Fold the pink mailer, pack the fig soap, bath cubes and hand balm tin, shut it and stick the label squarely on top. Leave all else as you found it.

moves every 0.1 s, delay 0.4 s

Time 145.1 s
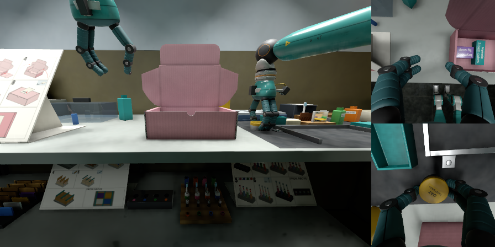C511 R565520354500600500502500400047t500468646i512532647m488532647e605461291 L453478332500591542600500500049t500534645i512467646m488467647e386443280 E500512

R478457476499501500500
R470466480499501500500
R456481488
R444495495
R439501499e461496521
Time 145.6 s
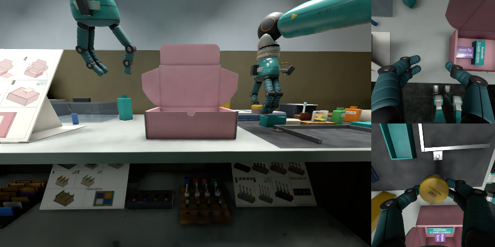C511 R561500348500600501501501400046t500468646i512532647m488532647e606452289 L453478332500591542600500500049t500534645i512467646m488467647e386443280 E500512

R441502500
R448501499
R460501499
R478500500
R493500500
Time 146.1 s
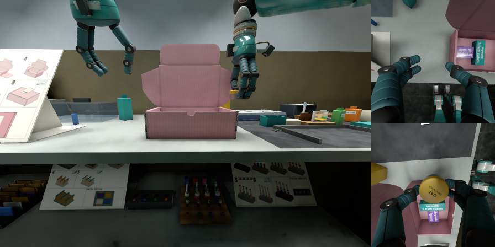C511 R534493343501600500500500400046t500468646i512532647m488532647e589449298 L453478332500591542600500500049t500534645i512467646m488467647e386443280 E500512

R500500500
hold
R500503501
R500518505
R500535509
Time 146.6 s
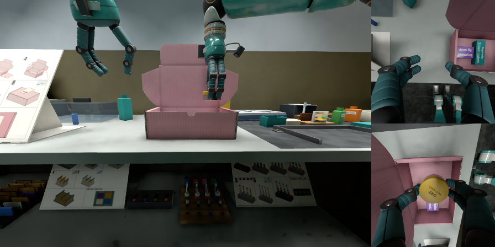C511 R520494343501600500500500400046t500468646i512532647m488532647e580449301 L453478332500591542600500500049t500534645i512467646m488467647e386443280 E500512

R501542507
R500540502
R500531500
R500521500
R500515500
